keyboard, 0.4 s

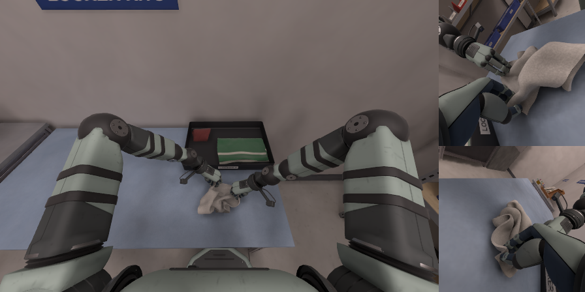R 80 642 243, -5 100 0, -100 -5 1, 2, tips 12 28 105, 19 41 105, 3 44 105, -11 39 102. L -27 645 302, 4 100 -1, -97 4 24, 3, tips 14 -32 102, 18 -49 105, 3 -48 104, -11 -44 102. Base. Head 0 50. Camera 1467, 0 77 64, 100 0 0

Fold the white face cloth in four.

R> d9 r65 w7 q2 x2 L> a13 r67 w2 x3
